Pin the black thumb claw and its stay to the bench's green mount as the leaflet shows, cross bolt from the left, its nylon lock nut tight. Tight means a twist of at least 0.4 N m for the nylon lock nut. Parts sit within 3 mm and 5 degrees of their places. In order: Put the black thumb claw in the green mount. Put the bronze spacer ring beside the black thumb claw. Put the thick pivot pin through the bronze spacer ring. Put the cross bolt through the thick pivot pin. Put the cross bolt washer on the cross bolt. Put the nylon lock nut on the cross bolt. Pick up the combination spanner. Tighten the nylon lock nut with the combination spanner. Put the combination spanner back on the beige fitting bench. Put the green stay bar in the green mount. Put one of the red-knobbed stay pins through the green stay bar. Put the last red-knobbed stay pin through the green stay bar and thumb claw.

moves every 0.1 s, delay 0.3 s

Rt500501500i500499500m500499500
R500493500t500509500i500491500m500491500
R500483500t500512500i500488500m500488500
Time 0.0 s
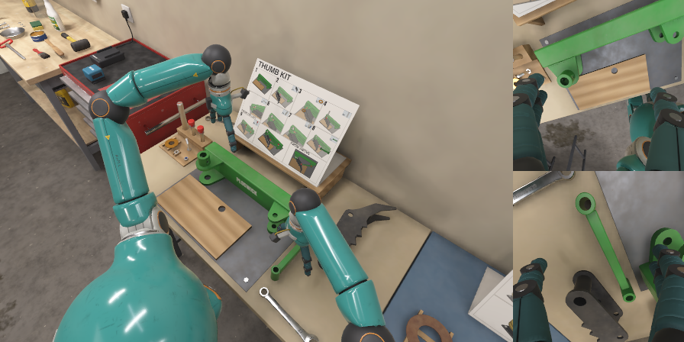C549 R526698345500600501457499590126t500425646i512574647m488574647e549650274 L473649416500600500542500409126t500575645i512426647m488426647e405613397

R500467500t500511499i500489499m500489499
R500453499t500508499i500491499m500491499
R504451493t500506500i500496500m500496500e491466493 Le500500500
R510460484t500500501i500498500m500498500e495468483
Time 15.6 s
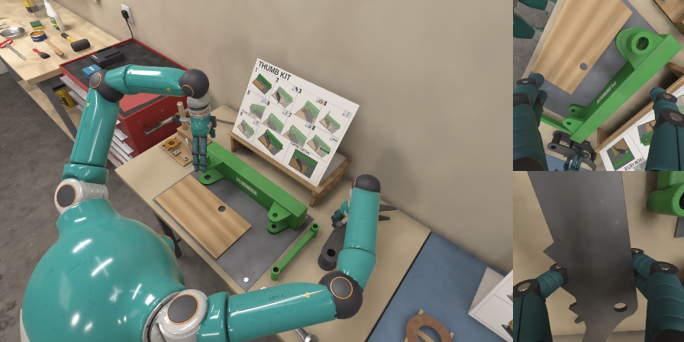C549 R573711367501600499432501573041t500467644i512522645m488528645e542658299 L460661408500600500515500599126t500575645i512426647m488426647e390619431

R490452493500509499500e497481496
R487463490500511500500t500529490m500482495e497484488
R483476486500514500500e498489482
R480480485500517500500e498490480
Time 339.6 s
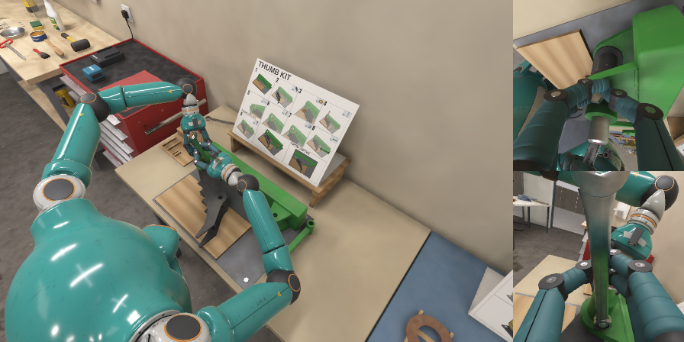C549 R450670424426500567566479572000t500498643i512499645m488499645e516694317 L444695438512587452589512545000t500511646i512505641m488485646e370639432

Re500498501
R503500500499500501500
hold
R502500499
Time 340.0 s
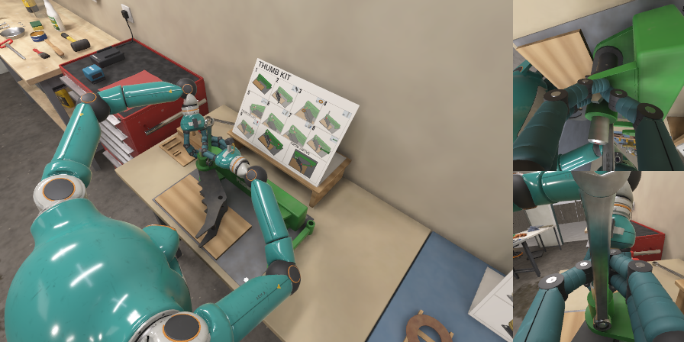C549 R455670429426500568567507574000t500498643i512499645m488499645e516690320 L444695438512587452589512545000t500511646i512505641m488485646e370639432

R503500500499500501500
R511503508489500511500
R519506517478501520500
R521510519475501523500
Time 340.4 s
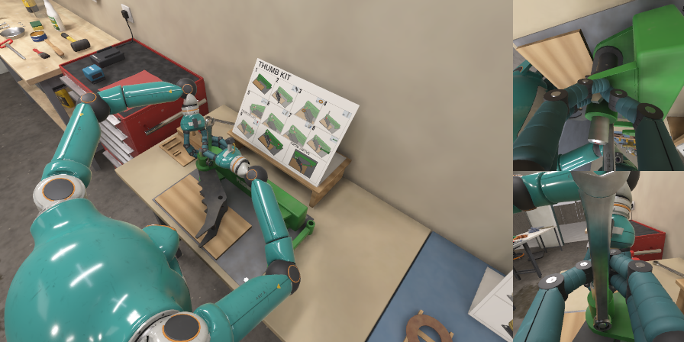C549 R455670429426500567567509574000t500498643i512499645m488499645e516690320 L444695438512587452589512545000t500511646i512505641m488485646e370639432

R519511517478501521500
R513508510487500513500
hold
R504501500499501501500m500483490
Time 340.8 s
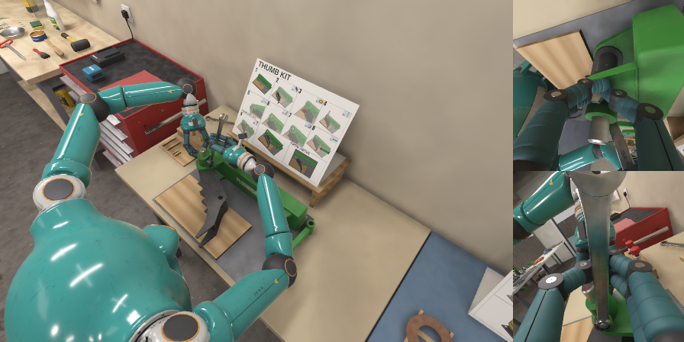C549 R462673437426499568558552563000t500497643i512499645m488499645e513688324 L444695438512587452589512545000t500511646i512505641m488485646e370639432

R504501499
hold
Lt500479489i500505497m500518493
Lt500492497i500502499m500506498
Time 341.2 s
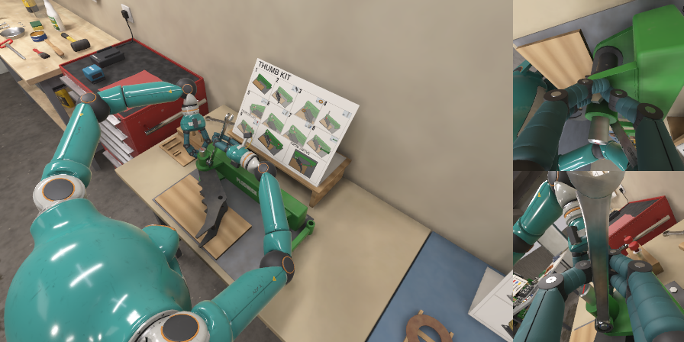C549 R462674438427499568555557561000t500497643i512499645m488499645e512688325 L444695438512587452589512545000t500511646i512505641m488485646e370639432

Lt500501500i500499500m500499500
Lt500502500i500498500m500498500
Lt500502499i500496500m500496500
Lt500502499i500495500m500495500
Rt500521486 L501500498t500509498i500482503m500491500
Lt500509499i500481505m500494501
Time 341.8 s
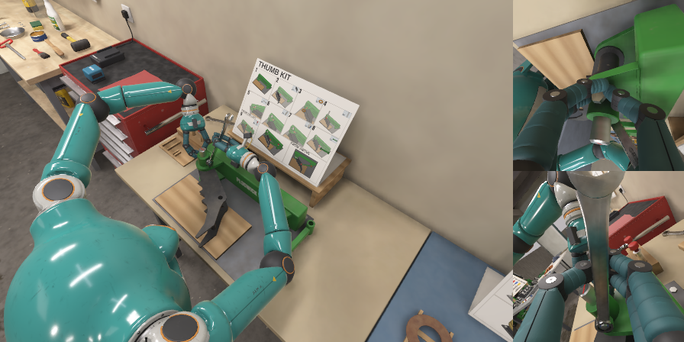C549 R462674438427499568555557561000t500497643i512499645m488499645e512688325 L443695438512587451589513544005t500515647i512503641m488483646e370639432

Lt500508499i500484504m500499500
Lt500502500i500491502m500502500
Lt500499500i500495501
Lt500498500
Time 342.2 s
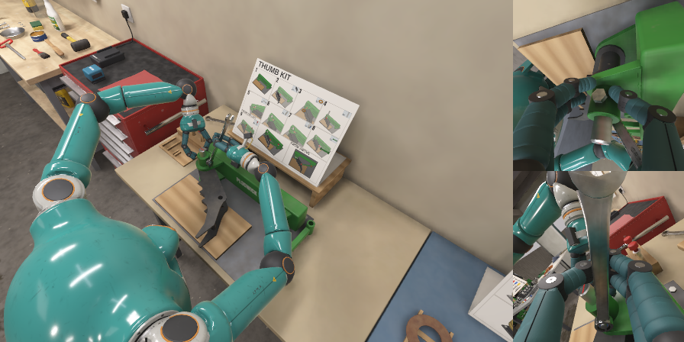C549 R463674438427499568556557561000t500497643i512499645m488499645e512688325 L443695438512586451589513544026t500524645i512485645m488476647e370639432

Li500498501m500501500
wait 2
R502500499500500499500 L498498502t500506500i500493500m500493500
R502500499501500498500 L495495505i500493500
R501500498502500498500 L494494506
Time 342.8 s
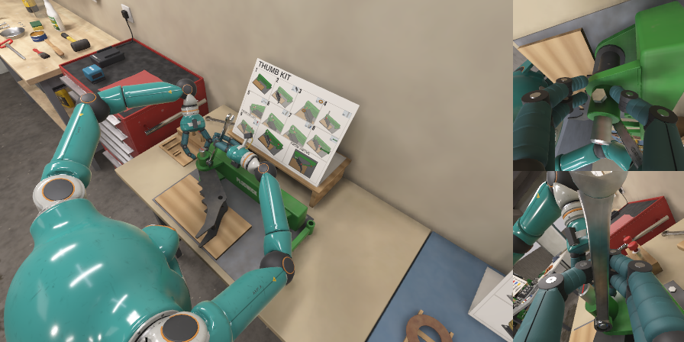C549 R463674438427499568556557561000t500497643i512499645m488499645e512688325 L443695438512586451589513544027t500523645i512479647m488479646e370639432

R500499497503500498500 L495495505
R500499497503500497500t500521487 L497497503
R500498497503500497500
R499498497503500497500
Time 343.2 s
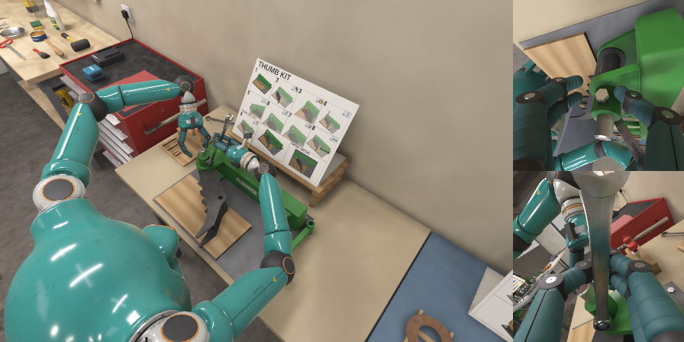C549 R462674437427499568557554562000t500498643i512499645m488499645e513688324 L441693440512586451589513544039t500529645i512473647m488472647e369638432

R499498497503500497500
R499498497
R499498497501499499500
R500499498501499499500
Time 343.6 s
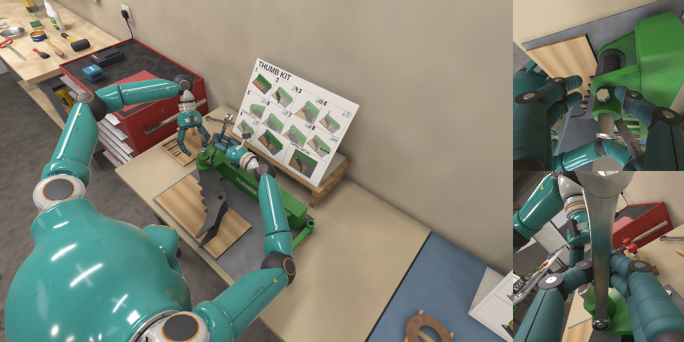C549 R462673437427499568559549564000t500498643i512499645m488499645e513689324 L441692440512586451589513544040t500529645i512472647m488472647e369638432

hold
R500499498
hold
Rt500516491i500487493m500487493
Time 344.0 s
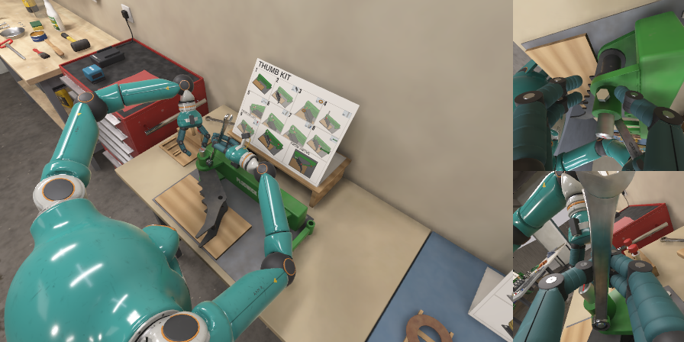C549 R462673436426499568559548565000t500497644i512500646m488500646e513689324 L441692440512586451589513544040t500529645i512472647m488472647e369638432

Rt500506497i500495498m500495498
Rt500499500i500501500m500501500
Rt500498500i500501500m500501500
Rt500498499i500502499m500502499
Rt500497499i500503499m500503499
Rt500487501i500516500m500516500
Rt500484502i500520500m500521500
Rt500488502i500518500m500515501
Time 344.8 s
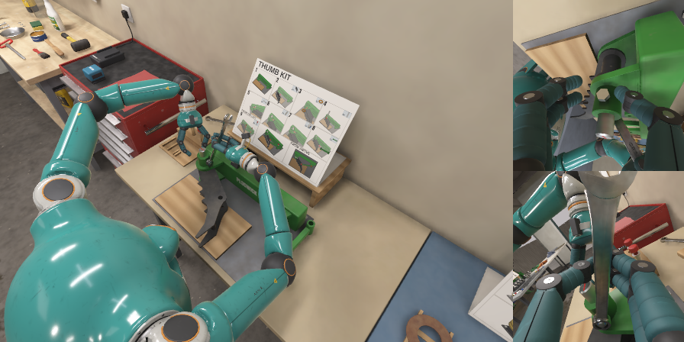C549 R462673436426499568559548565000t500495643i512503645m488503645e513689324 L441692440512586451589513544040t500529645i512472647m488472647e369638432

Rt500494501i500507501m500507501
hold
hold
R502501500499500501500t500501500 L499498501t500503500i500497500m500497500
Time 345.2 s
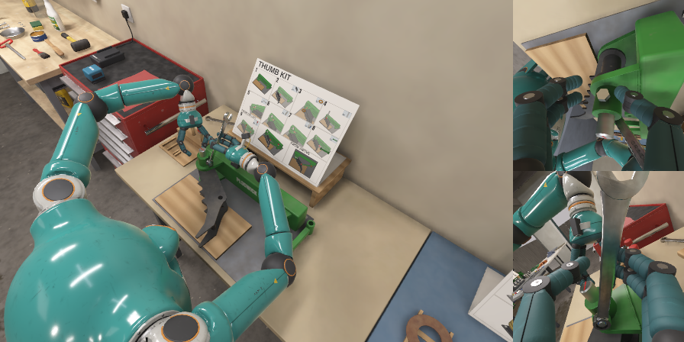C549 R462673436426499568559548565025t500480645i512522646m488521646e513689324 L441692440512586451589513544040t500529645i512472647m488472647e369638432

R505501499498500502500t500505499i500497499m500497499 L496495503501500499500
R509502496497500503500t500501500i500498500m500499500e507498495 L492486505503500497500i500497500
R513502493496500504500t500499500 L489477507506500495500
R517502489497500503500 L486465507511499491500
R518501486 L485458507515497491500
